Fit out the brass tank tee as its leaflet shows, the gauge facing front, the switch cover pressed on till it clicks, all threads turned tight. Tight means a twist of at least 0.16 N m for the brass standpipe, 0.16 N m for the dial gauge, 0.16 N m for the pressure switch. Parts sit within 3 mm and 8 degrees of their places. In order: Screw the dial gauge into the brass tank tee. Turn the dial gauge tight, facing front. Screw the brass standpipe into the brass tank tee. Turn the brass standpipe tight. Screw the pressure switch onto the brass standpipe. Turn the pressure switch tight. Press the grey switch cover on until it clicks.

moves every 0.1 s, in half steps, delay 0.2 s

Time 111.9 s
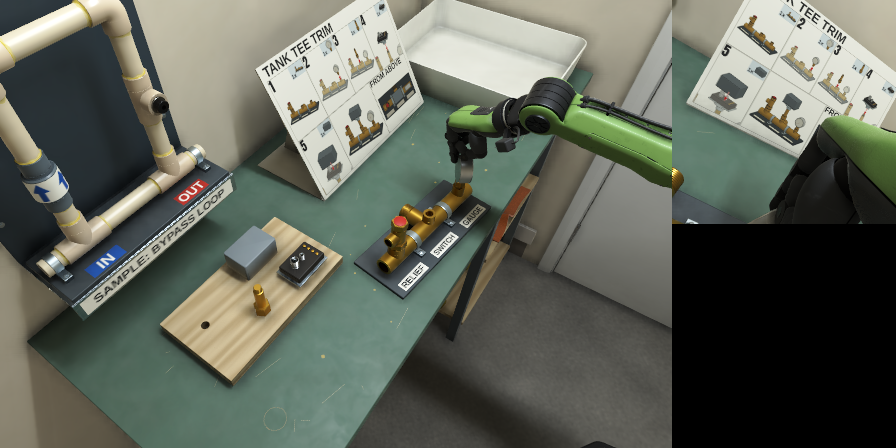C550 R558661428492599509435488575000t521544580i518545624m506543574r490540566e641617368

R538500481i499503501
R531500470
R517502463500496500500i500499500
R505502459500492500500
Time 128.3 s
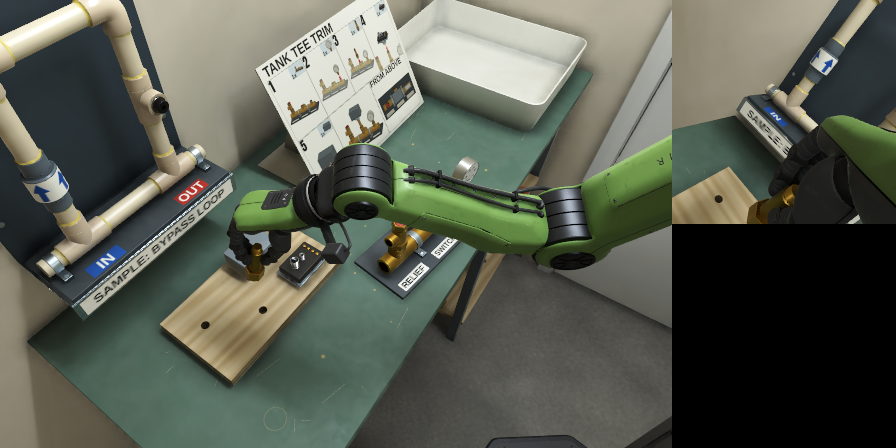C550 R473638353474597506406474523008t515536624i524559625m506559625r490543556e574623351

R562458436504478540500
R545476451500484527500
R523492472
hold
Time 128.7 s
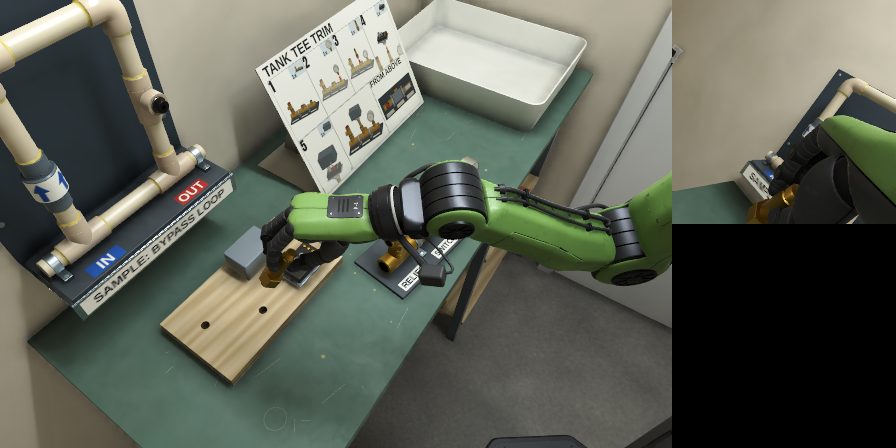C550 R485625340446584503416445505008t515536624i524559625m506559625r490543556e595630349

R500502500500500500500
Rt503514495i498492497
R501500498
R501494496
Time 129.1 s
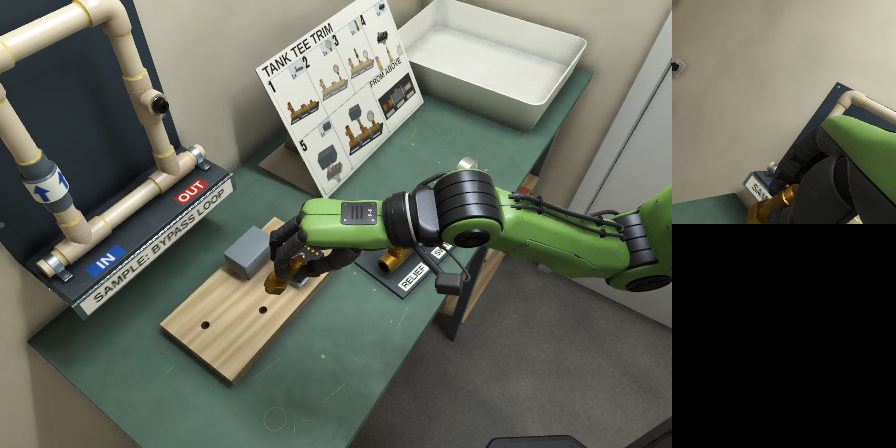C550 R486625338443582502418443503008t515536624i524559625m506559625r490543556e599631348

R500484497e501486498
R500474500e502474501
R500474500e503472502
Re502486501
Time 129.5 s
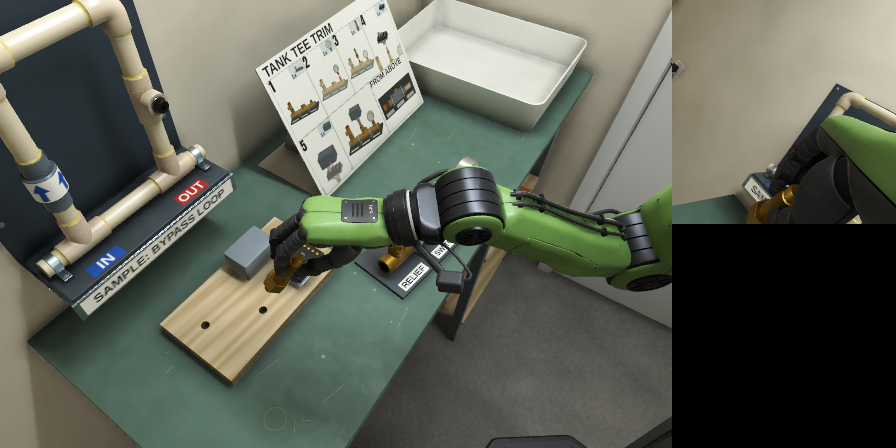C550 R486623338443582502418443503008t515536624i524559625m506559625r490543556e599630347

hold
hold
R500498500
hold
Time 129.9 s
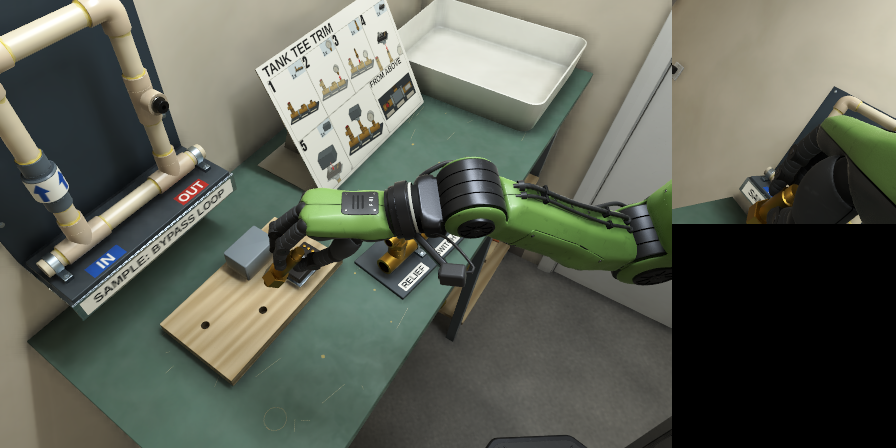C550 R486621338443582502418443503008t515536624i524559625m506559625r490543556e599627347

B500500499
B498500492
B495500480
B492500466
R505498503 B488500454
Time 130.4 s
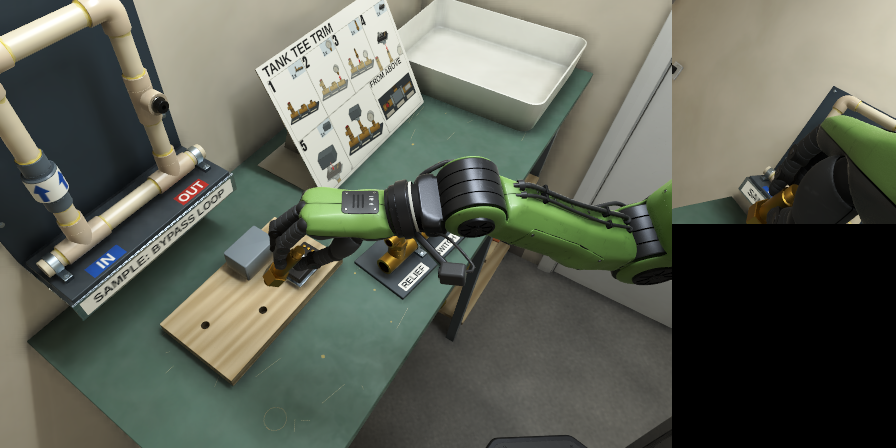C550 R487620339443582503418443504008t515536624i524559625m506559625r490543556e600627348

B485501443
R504498501 B483501435
B482501431
R503498500 B481501428
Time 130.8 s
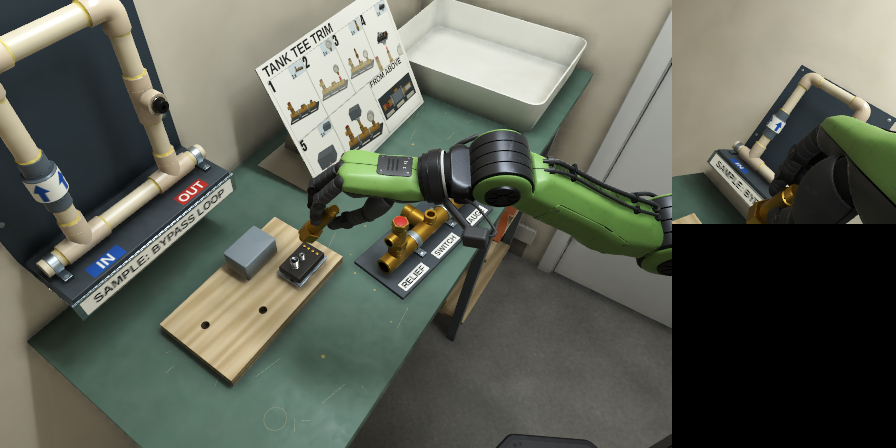C550 R500621358444582511419443515008t515536624i524559625m506559625r490543556e613627351

B482501428
B483501431
B485501437
B487501446
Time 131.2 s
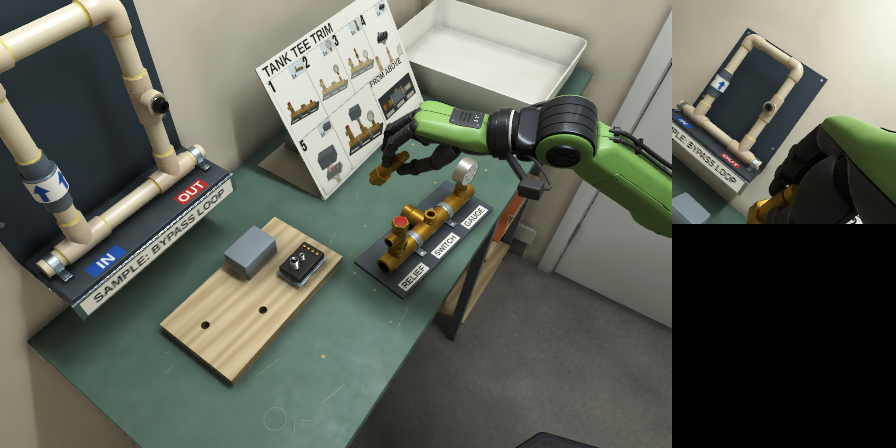C550 R526620383447582522424443532008t515536624i524559625m506559625r490543556e635627353

R497498498 B490501458
Rt501515495 B493500472
B497500486
R496500499
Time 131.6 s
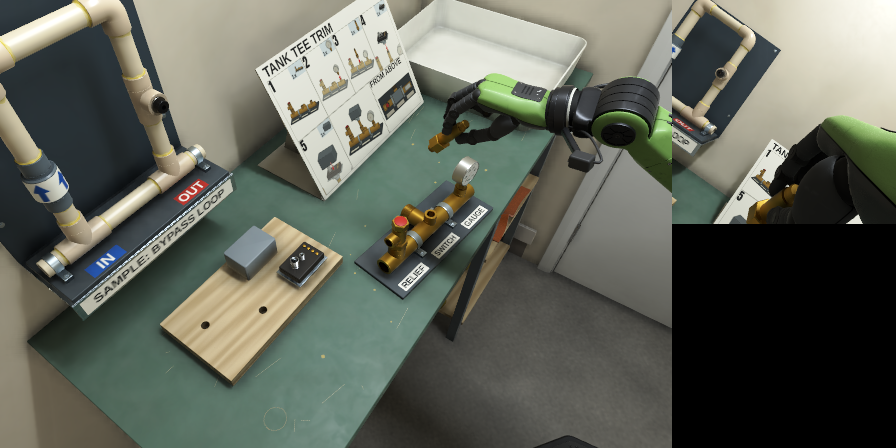C550 R548620398451582530430443543008t515536624i524559625m506559625r490543556e650627351

hold
hold
hold
hold
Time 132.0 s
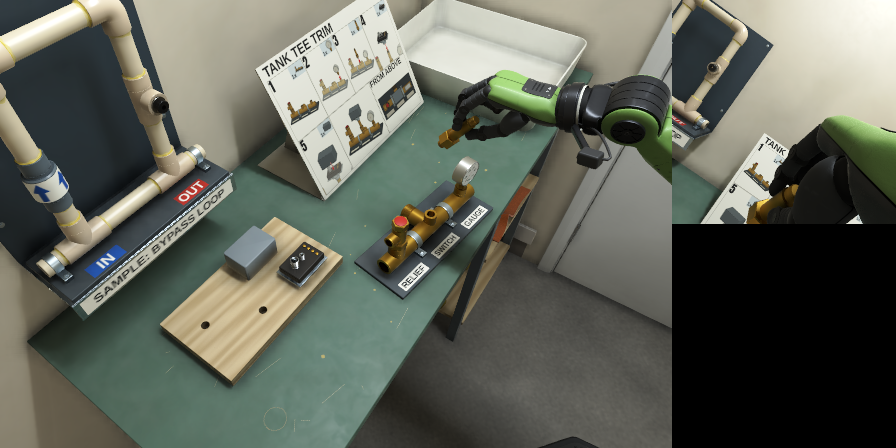C550 R550620400452582531431443545008t515536624i524559625m506559625r490543556e652627350

hold
hold
hold
R492518504493504490500
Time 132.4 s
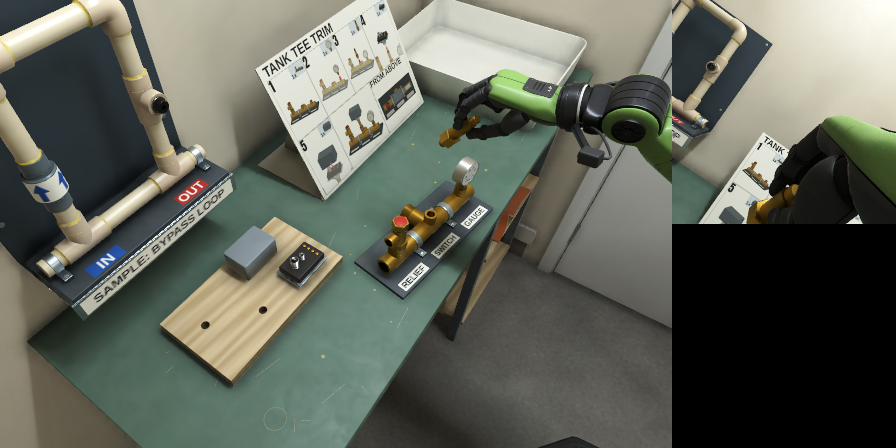C550 R551620400452582531431443545008t515536624i524559625m506559625r490543556e652627350

R483540510483506476500
R474562516475508463500
R469576520471508455500
R470582518469508454500
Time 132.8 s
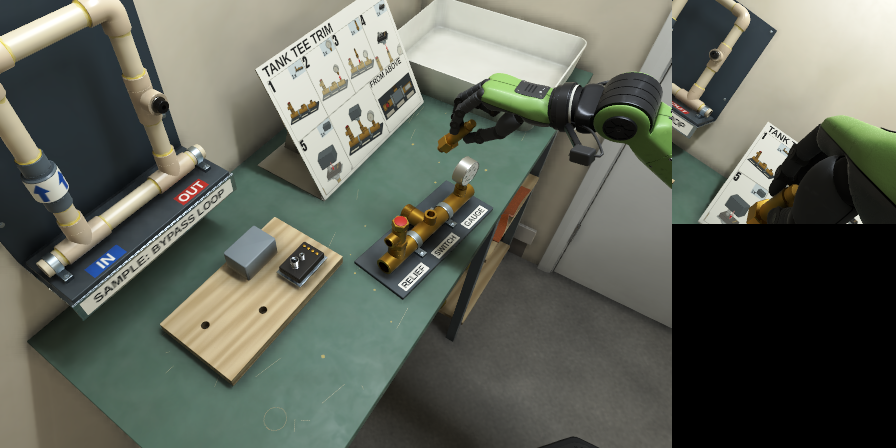C550 R550624401459587527428451550008t515536624i524559625m506559625r490543556e648626351

R476580513471506458500
R485576507479502468500
R492568501486500478500
R497554500493500490500
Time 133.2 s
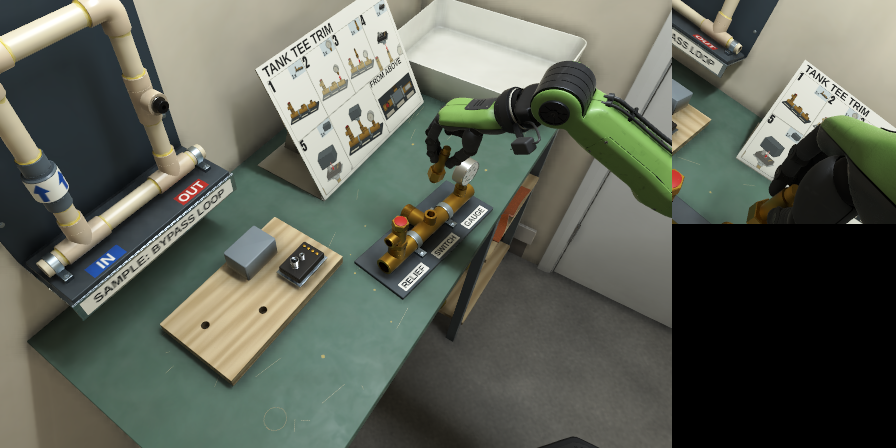C550 R545642404490599509421487560008t515536624i524559625m506559625r490543556e631622355

R499538502
R502522501
hold
hold
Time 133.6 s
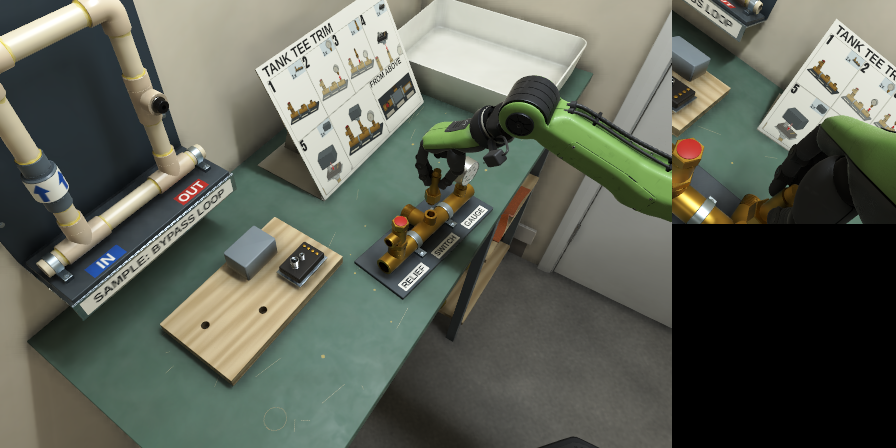C550 R544654404500600502421499561008t515536624i524559625m506559625r490543556e627621356

hold
R500500500
R501506498
R503510500
R503510500
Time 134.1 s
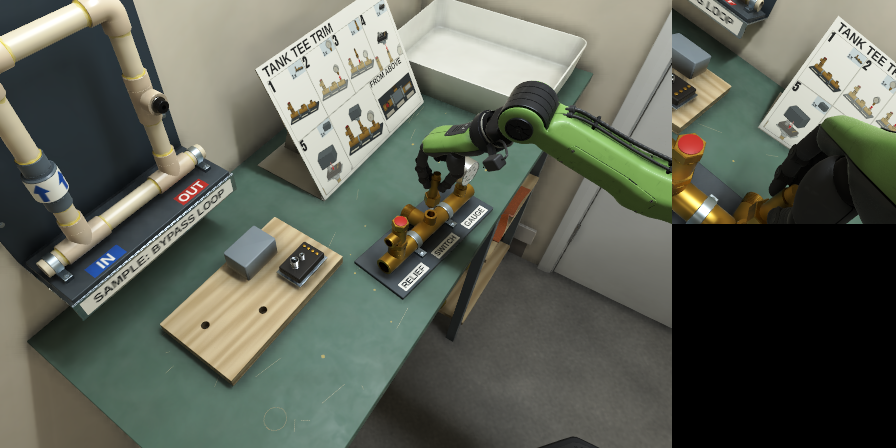C550 R544655404500600502421499561008t515536624i524559625m506559625r490543556e628621355

R503510500
R501512498
R501512498
R501510498
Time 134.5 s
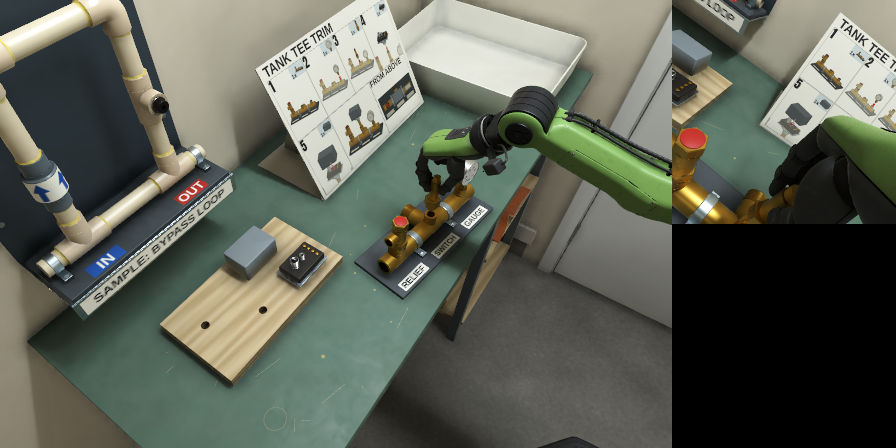C550 R544657404500600502421499561008t515536624i524559625m506559625r490543556e628621355

R501510498
R501508498
R500508500
R500508500
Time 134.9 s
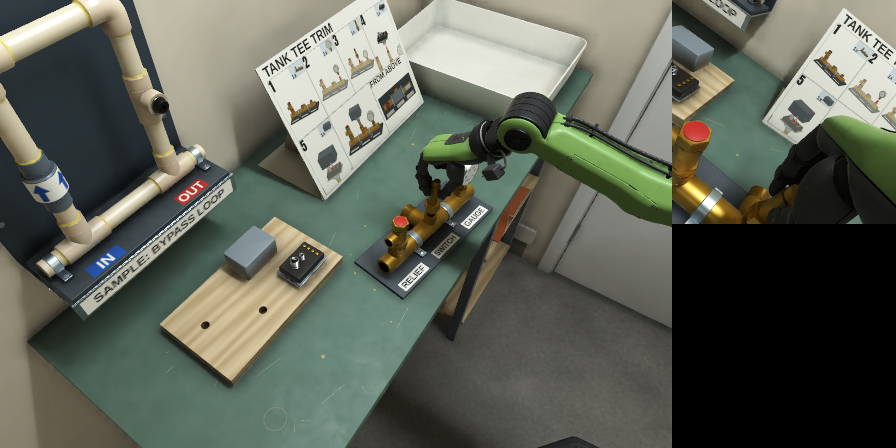C550 R545660404500600502421499561008t515536624i524559625m506559625r490543556e629622355

R500508500
R501506498
R500504500
R500504500
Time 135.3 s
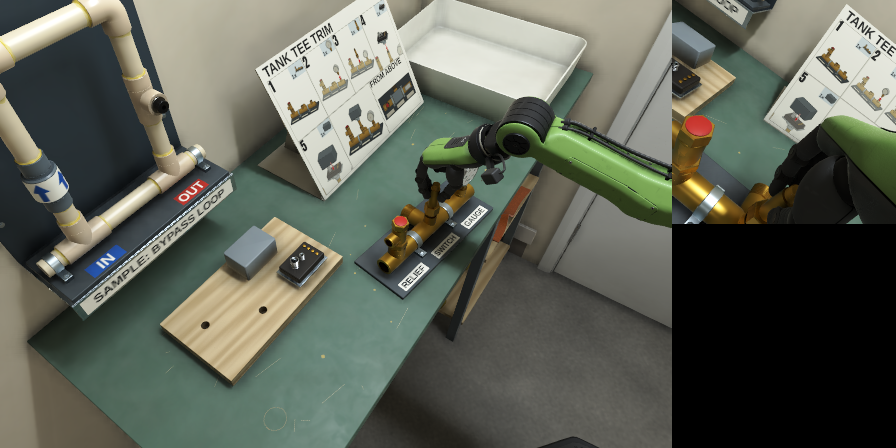C550 R545661404500600502421499561008t515536624i524559625m506559625r490543556e629622354

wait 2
R500504500t501507498i499495499m500497499
Rt500501500i500500501m500499500
Rt500498500i500502500m500502500
Rt500497500i500503500m500503500
Rt500496500i500504499m500504500
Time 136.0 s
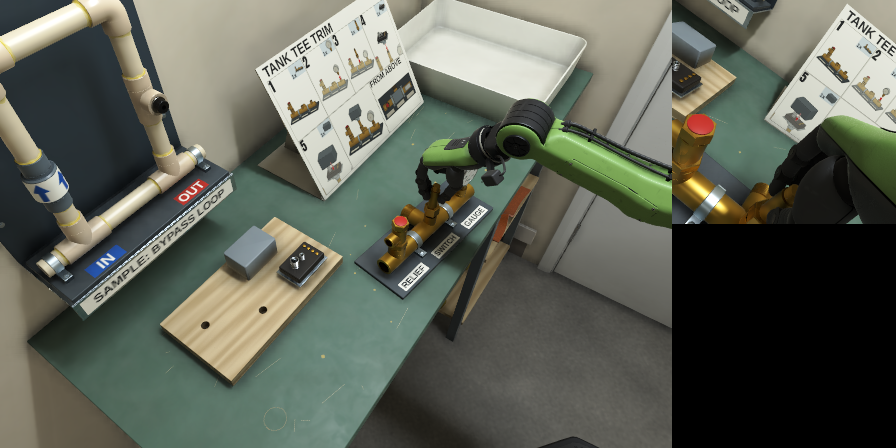C550 R545662404499600502421498561010t515535624i524560626m506559625r490543556e629622354

Rt500492500i500508500m500508500r500499502
R500500500r500498506
Ri500504500r500498508
Rr500498506
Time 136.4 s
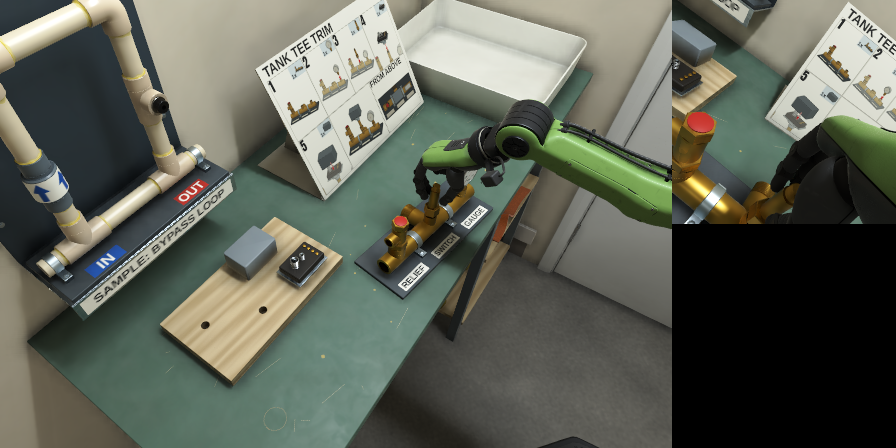C550 R545662404500600502421499561022t515529624i524566625m506565625r490542557e629622354

Rr500499505
R500490500
R500474500
R500456500
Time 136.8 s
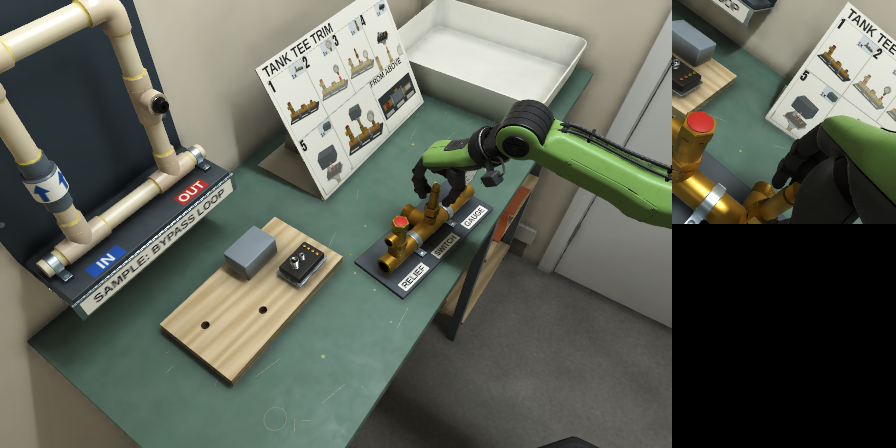C550 R545662404500600502421499561028t515526624i524568625m506568625r490540565e629622354

R500444500500502500500
R500442500
R500448500
R498462499
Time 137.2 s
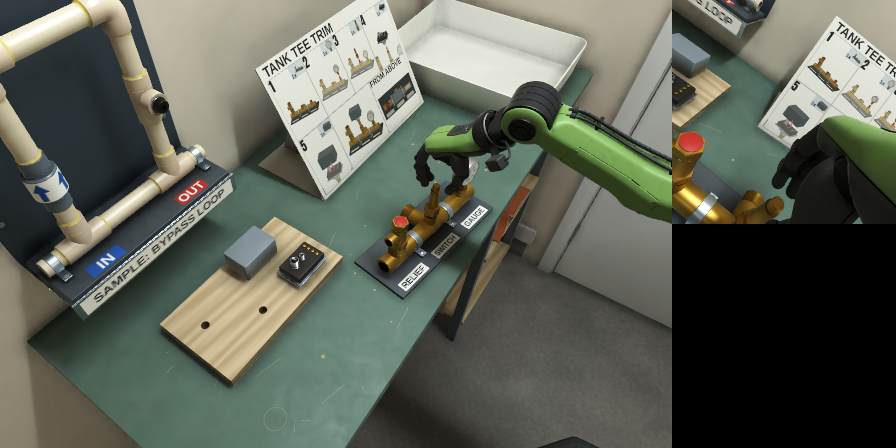C550 R545653404499600502421498561028t515525624i524568625m506568625r490540566e628621355

hold
R500496500
hold
hold
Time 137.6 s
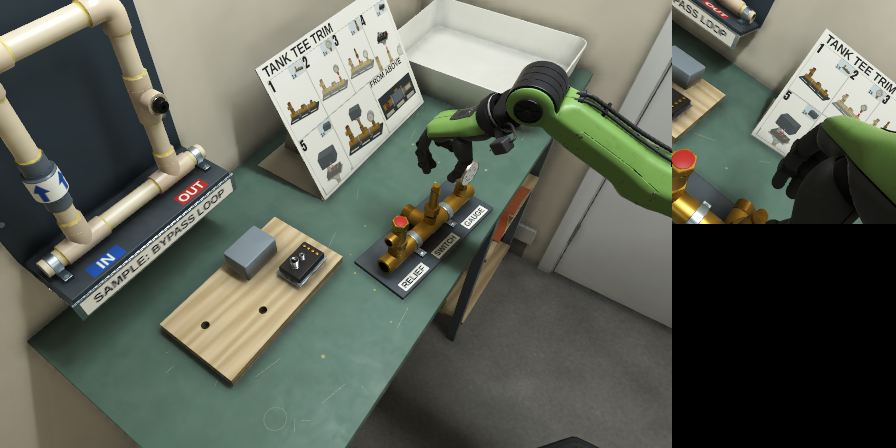C550 R545647404500600502421499562028t515525624i524568625m506568625r490540566e627620356

hold
hold
hold
R498502499
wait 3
R500500497506486492500t500498500i500502500m501502500
R498502496512468479500
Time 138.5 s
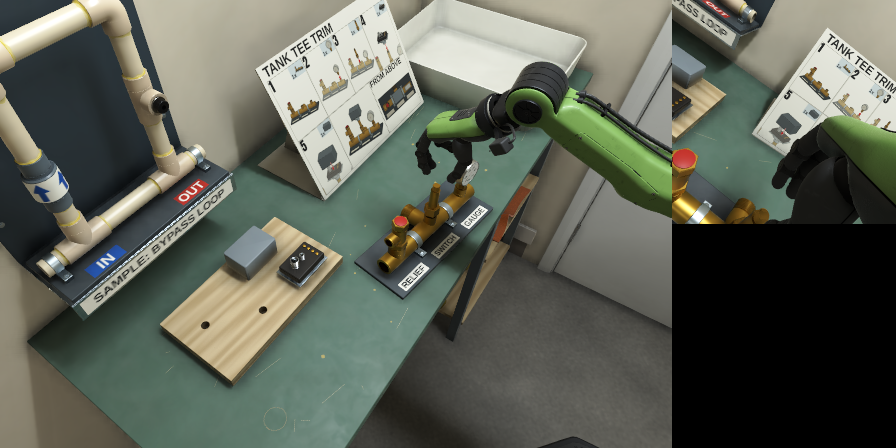C550 R545647404500600502421499562028t515525624i524568625m506568625r490540566e627620356

R495504497519450470500
R493504495523440465500m500501500
R495504494522430462500
R496504495521426461500
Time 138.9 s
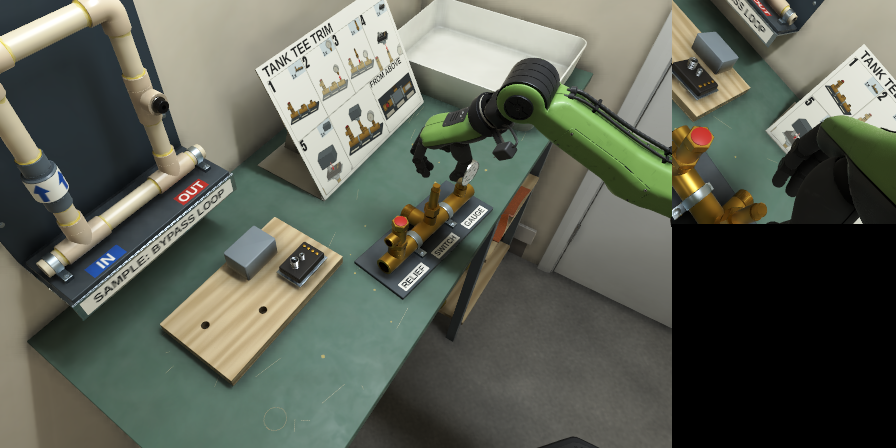C550 R545648404513598513409507540031t515524624i524570625m507570625r490540566e623619356

R497506493519424462500
R497506493518422464500
R499506494517420466500
R501506496514420466500
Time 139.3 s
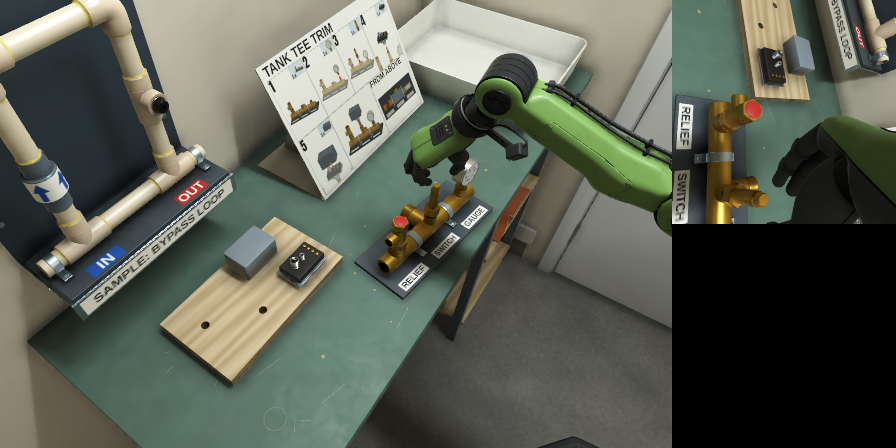C550 R544648403526589538405531492032t515524624i524570625m506571625r490540566e616616357

R503506495512418467500
R502504497510418468500
R504504498508418469500
R504504498506416470500
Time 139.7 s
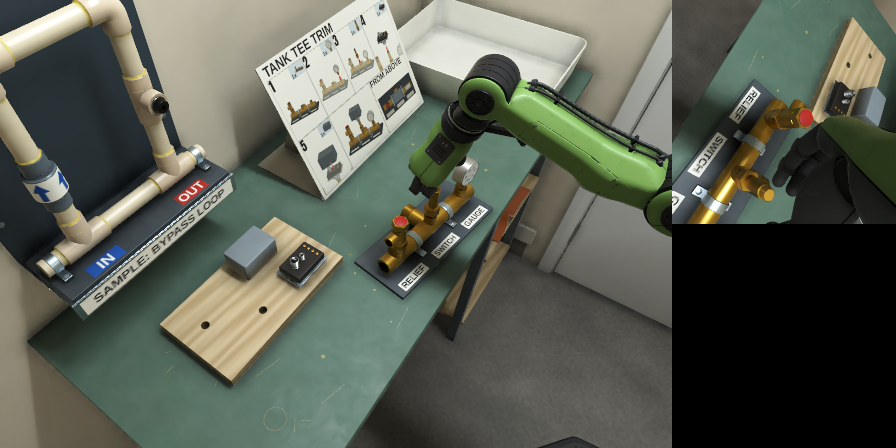C550 R544649403517578560434554448032t515524624i524570625m506571625r490540566e611613356

R504504501504416471500
R504504501500416473500
R505504503499418474500
R505506503496424478500
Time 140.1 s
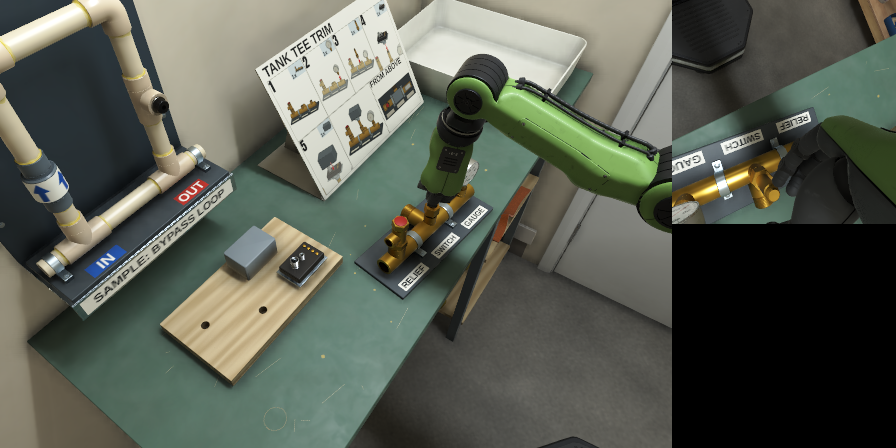C550 R544650404495575566486565425032t515524624i524570625m506571625r490540566e608611357

R504526505497440483500
R502546504495458489500
R502554501497478493500
R500546500
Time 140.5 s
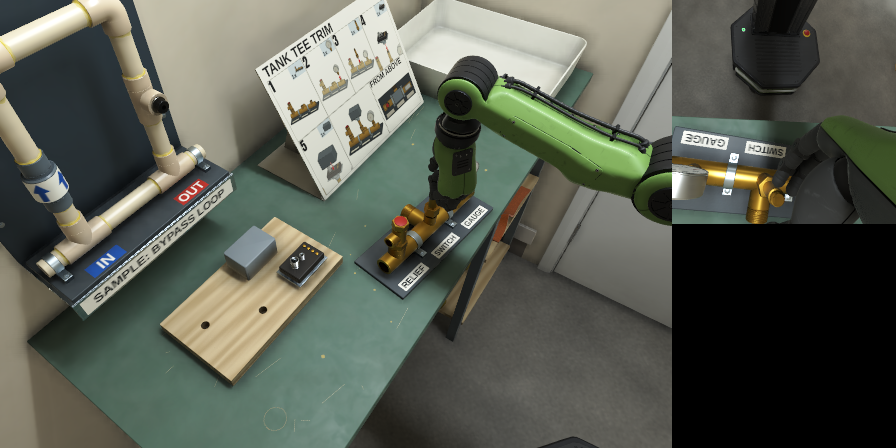C550 R544654404475578557531562428032t515524624i524570625m506571625r490540566e606609358

R500528500
R501510498
hold
hold
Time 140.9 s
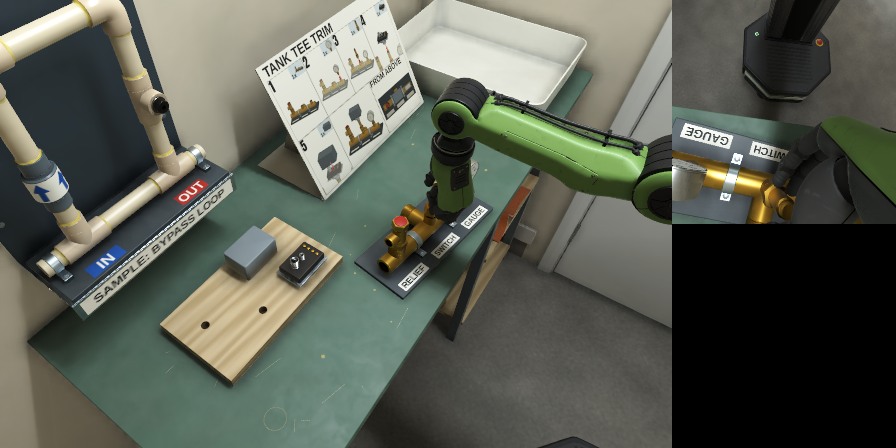C550 R544662404473580554537561430032t515524624i524570625m506571625r490540566e606609359

R498500499
hold
Rt500505500i500496500m500495500
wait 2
Rt500504500i500496500m499500500
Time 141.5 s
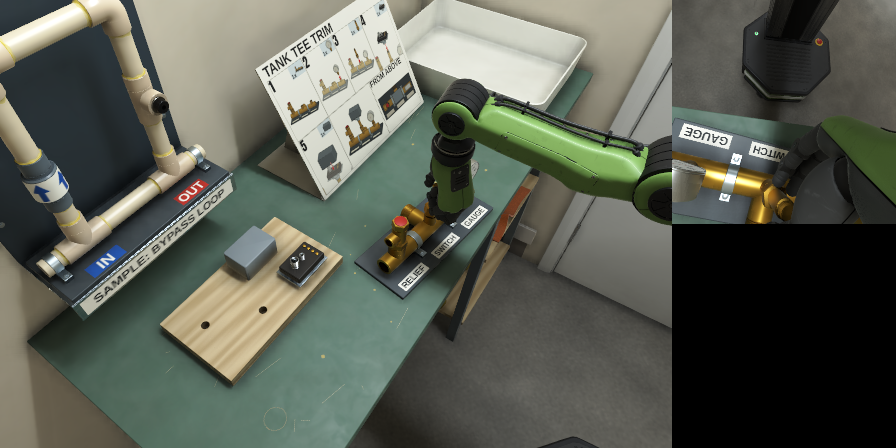C550 R544662404473580554537561430030t515524624i524570625m506570625r490540566e606609359

Rt500499500i500496500
hold
Rt500501500i500501500m501499500
Rt501506499i499499500m501497499
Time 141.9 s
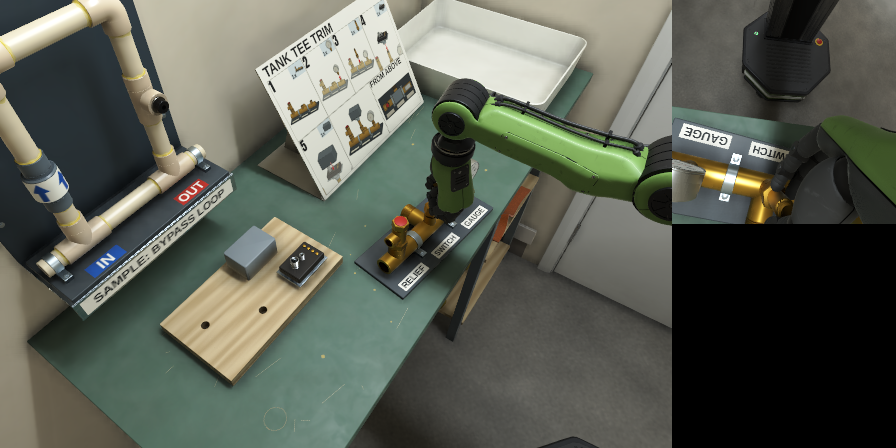C550 R544662404473580554537561429023t515528624i524565625m506567625r490540566e606609359

Rt501507499r500500497
Rm500497499
R497500500500522500500t500507498i500497499m500496498r500500497
R496498499499564502500t500508498i500496499m500495498r500500497
R491498499500598503500t501510497m500494498
R490498500500610503500t503510498i499496499m499492498r500500497
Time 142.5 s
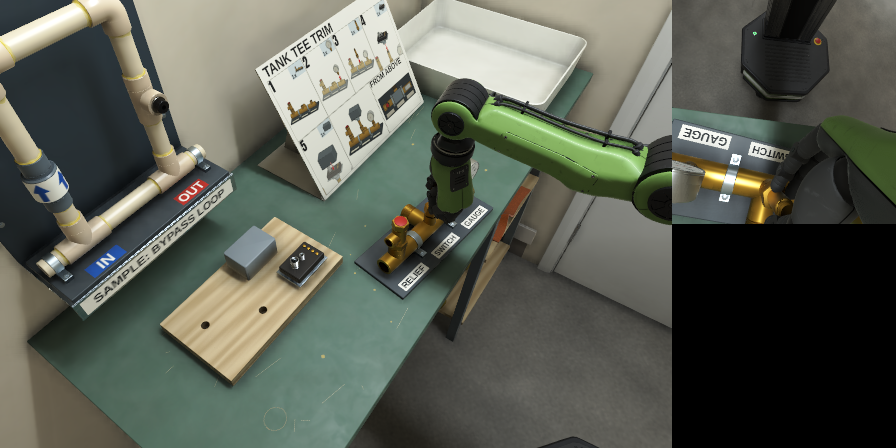C550 R544662404476580556533560428022t515529624i524564625m506567625r490540563e606608359

R489498502502612501500t503511497i499495498r500501497
R489498505502612501500t503512497m499491497
R491498506503614502500r500501498
R493498507504614501500r500501498
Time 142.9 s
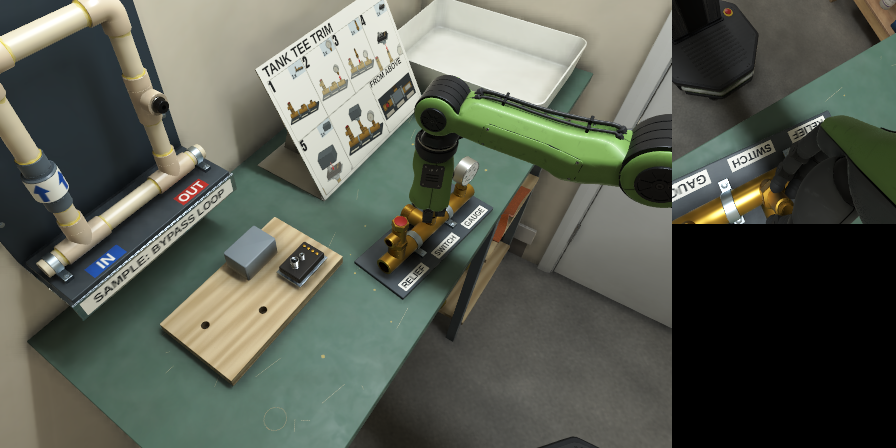C550 R544662404519580557476561424020t514530624i524563625m506567625r490540559e600602362

R494498508504616501500m500493498
R497498510504616501500
R499498512506616502500r500501499
R502498511506616502500
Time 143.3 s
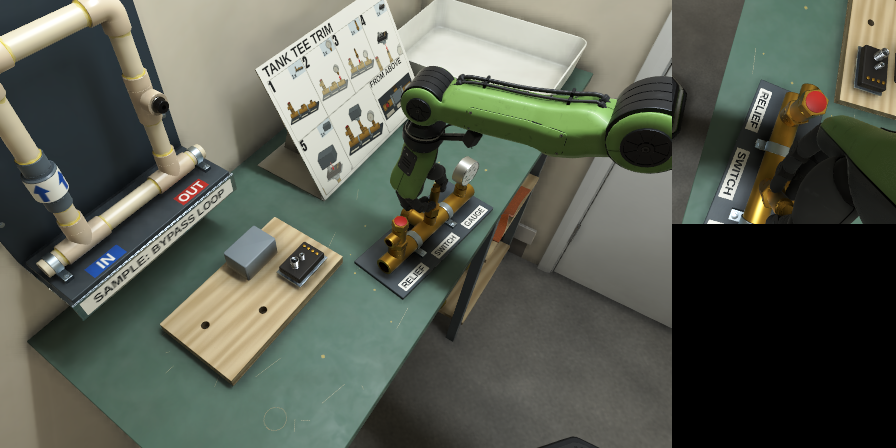C550 R544662404555579527429562466020t514530624i524563625m506566625r490542557e594592367

R504498512506616502500
R505498511506616502500
R507498510508614503500
R510496507508614503500
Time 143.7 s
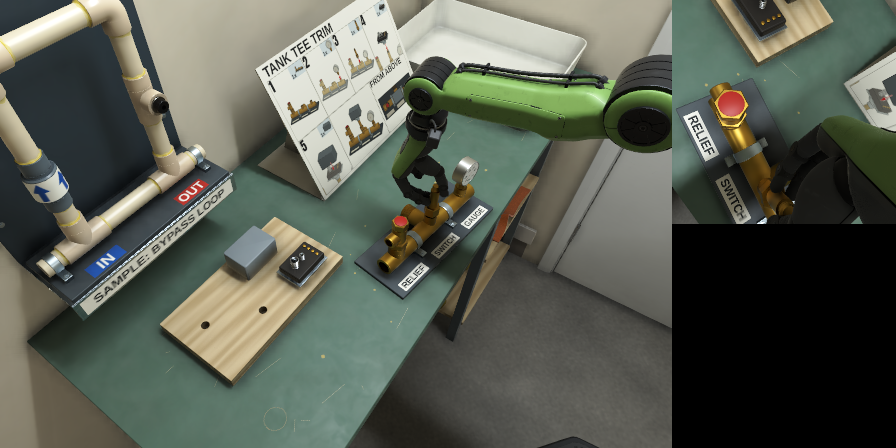C550 R544662404557580480427560532019t513530624i524563625m506566625r490543556e594589371

R511496505507612505500
R510498503507612505500
R510498503507612505500
R510498500505610506500t505511497i499494499m500493497
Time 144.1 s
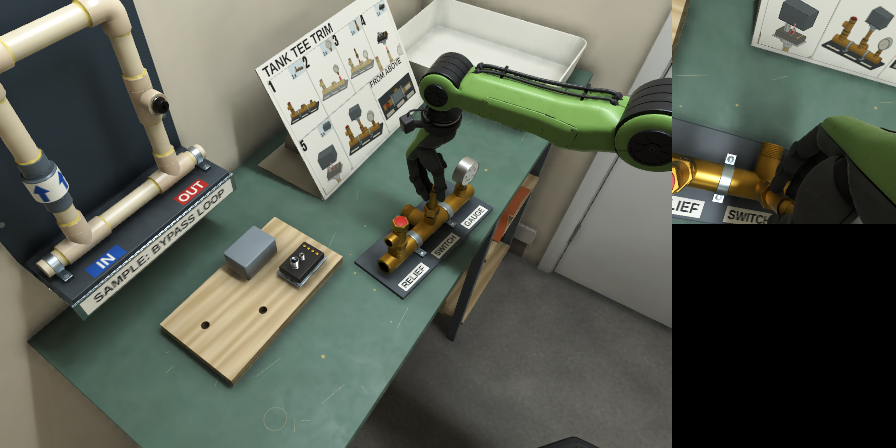C550 R544662404525583450472556578018t513532624i524563624m506565625r490543556e601598370

R510498497505610506500
R510500497504610508500
R507500493503608510500
R506500492501608508500
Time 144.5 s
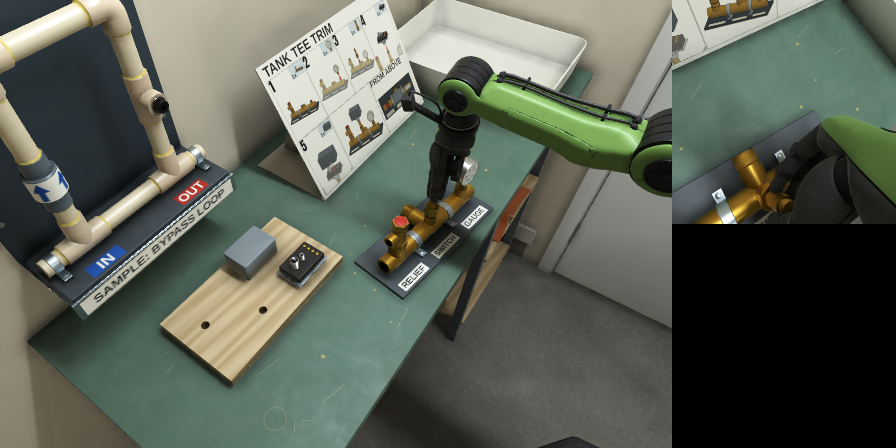C550 R544662404479585452534553578016t514532624i524562625m506565625r490543556e608606367

R504500491500608507500
R501500491499608509500
R500500493500586507500t501506498i499498499m500497499
R498498496499546504500t500501500i500501500m500500501
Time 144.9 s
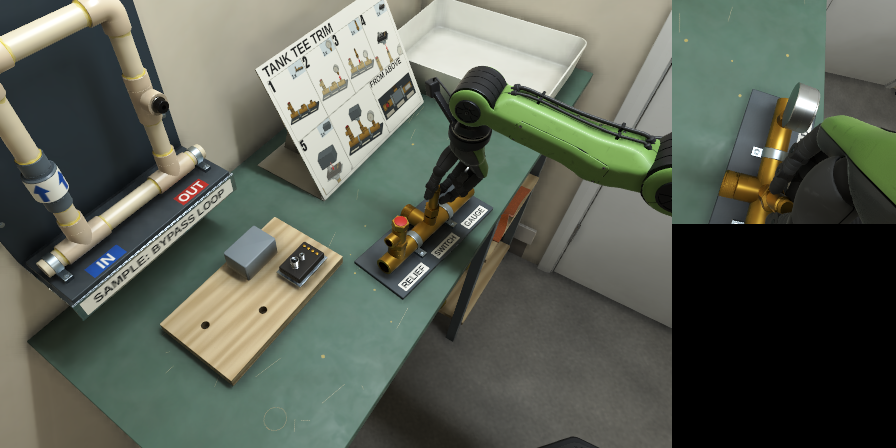C550 R545662404448583483576555534017t515531624i524562625m505564624r490543556e612611363

R498498499t500499500i500502500m500502500
Rt501499500i500503500m500503500
Rt501498500i500504500m500504500
Rt501496500i500506501m501505501r500499502
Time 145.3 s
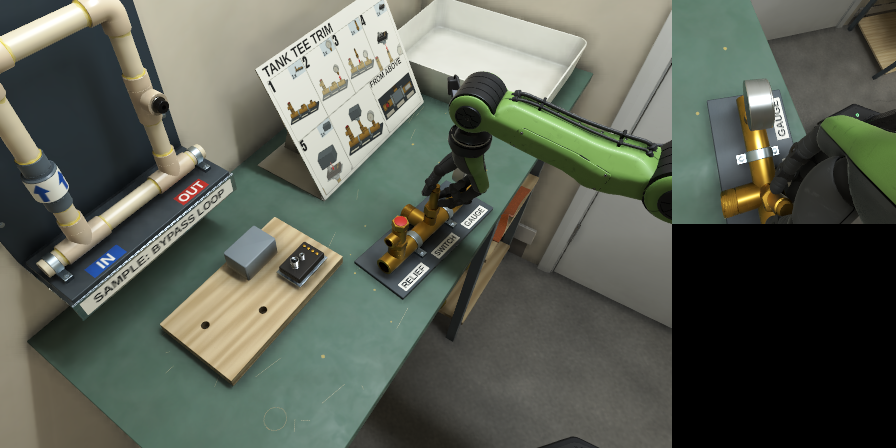C550 R545662404443582505582557502020t514529624i524563625m505565625r490543556e612612361

Rt500495500m501503501r500499505
Ri500504500r500498508
hold
Rr500499505
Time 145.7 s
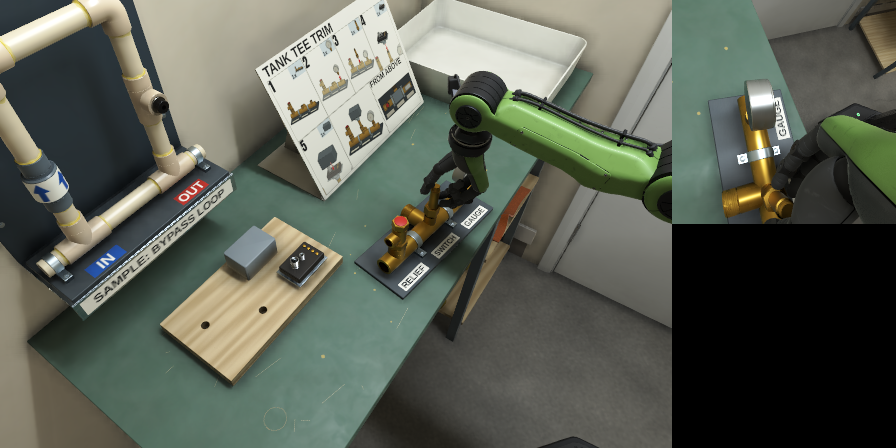C550 R545662404442582505582558502029t515525624i524568626m506570625r490542558e612612361

R499500502501476498500
R498500506501436496500
R497500508500406493500r500500501
R496498509499394492500
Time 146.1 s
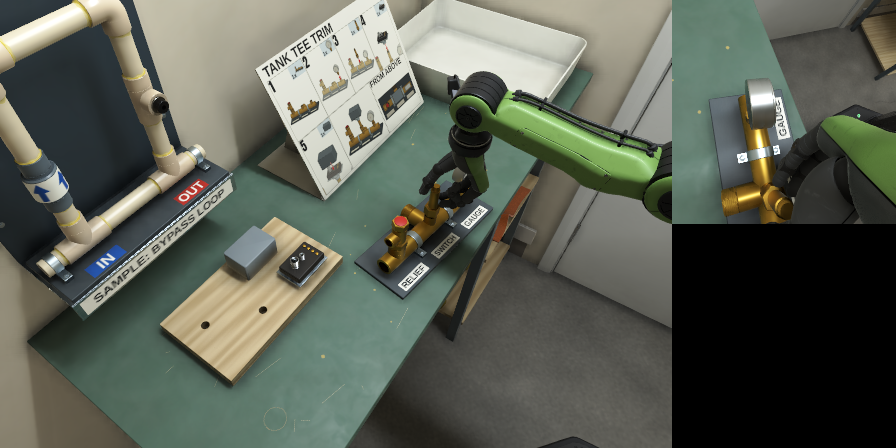C550 R545662404442582501582557507032t515523624i524570625m506570625r490540565e612612361

R494498508499392492500
R493498507497392490500
R492500504496390492500
R490500503496390492500
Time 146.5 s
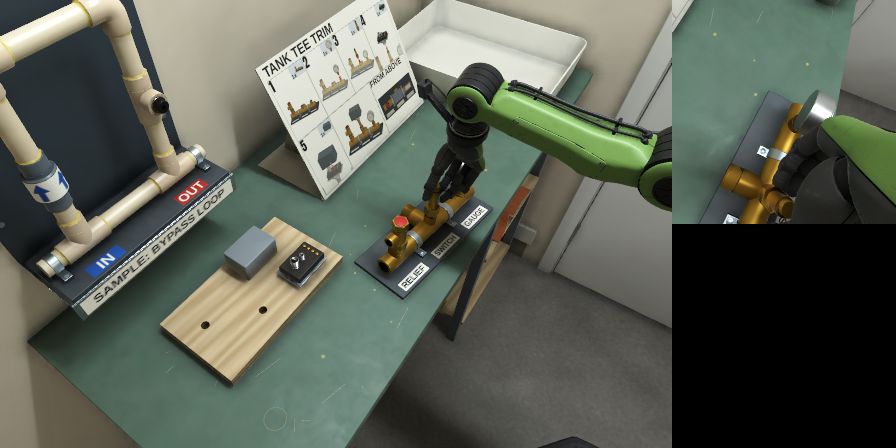C550 R544662404460585465560553559032t515523624i524570625m506570625r490540566e611609365

R489500502495390494500
R490500500495390494500
R490500497493388495500
R492500494493388495500
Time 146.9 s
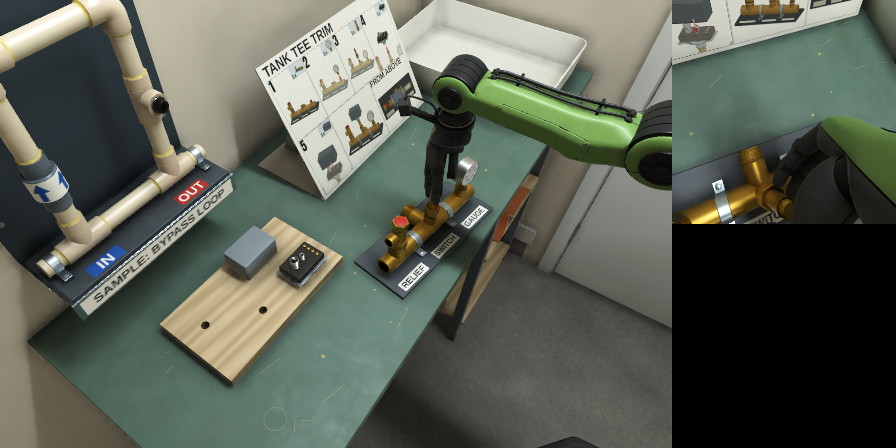C550 R544662404502584446505554584032t515523624i524570625m506570625r490540566e605602369

R492498494493386495500
R493500493493386495500
R494500491494386498500
R498500489494384498500
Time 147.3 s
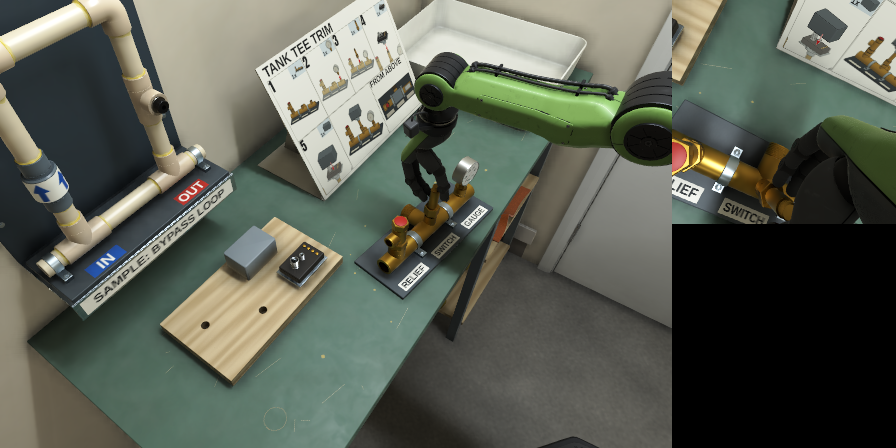C550 R544662404544581461446559560032t515523624i524570625m506570625r490540566e597594371

R500500490494384498500
R501500488496384499500
R503500490496384499500
R507500490496384499500
